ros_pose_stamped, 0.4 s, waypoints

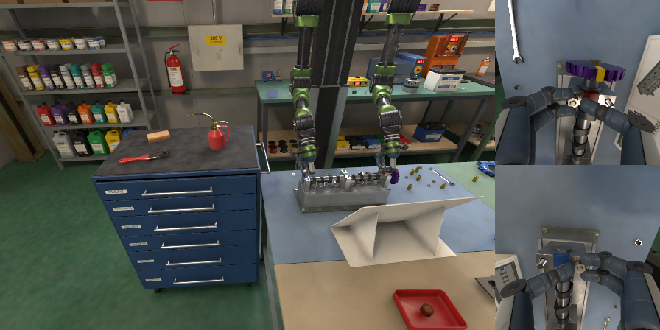R 491 -267 153, 0 0 -100, -98 -17 0, 6, tips 0 -12 128, 12 12 131, -12 10 130. L 493 103 154, -1 0 -100, 100 3 -1, 6, tips 0 11 128, 12 -14 131, -12 -8 130. Base. Camera 1371 -576 802, -83 4 -56, 6 100 -2
right_pose: {position: {x: 0.4912, y: -0.2669, z: 0.1530}, orientation: {x: -0.766, y: 0.643, z: 0.000, w: 0.000}}
right_gripper: {position: 0.0061}
right_thumb: {thumb_x: 0.0000, thumb_y: -0.0118, thumb_z: 0.1284}
right_index: {index_x: 0.0115, index_y: 0.0124, index_z: 0.1310}
right_middle: {middle_x: -0.0115, middle_y: 0.0104, middle_z: 0.1299}
left_pose: {position: {x: 0.4928, y: 0.1028, z: 0.1536}, orientation: {x: -0.698, y: -0.716, z: 0.001, w: 0.004}}
left_gripper: {position: 0.0055}
left_thumb: {thumb_x: 0.0000, thumb_y: 0.0114, thumb_z: 0.1281}
left_index: {index_x: 0.0115, index_y: -0.0140, index_z: 0.1312}
left_middle: {middle_x: -0.0115, middle_y: -0.0084, middle_z: 0.1297}
base: {forward: 0.0000, left: 0.0000, turn_left: 0.000}

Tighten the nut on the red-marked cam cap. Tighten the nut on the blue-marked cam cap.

right_pose: {position: {x: 0.4883, y: -0.2642, z: 0.1562}, orientation: {x: -0.966, y: 0.257, z: -0.001, w: -0.003}}
right_gripper: {position: 0.0171}
right_thumb: {thumb_x: 0.0000, thumb_y: -0.0179, thumb_z: 0.1289}
right_index: {index_x: 0.0115, index_y: 0.0161, index_z: 0.1302}
right_middle: {middle_x: -0.0115, middle_y: 0.0168, middle_z: 0.1305}
left_pose: {position: {x: 0.4897, y: 0.1052, z: 0.1554}, orientation: {x: -0.318, y: -0.948, z: 0.005, w: 0.003}}
left_gripper: {position: 0.0184}
left_thumb: {thumb_x: 0.0000, thumb_y: 0.0175, thumb_z: 0.1300}
left_index: {index_x: 0.0115, index_y: -0.0170, index_z: 0.1302}
left_middle: {middle_x: -0.0115, middle_y: -0.0181, middle_z: 0.1304}
base: {forward: 0.0002, left: 0.0001, turn_left: 0.001}
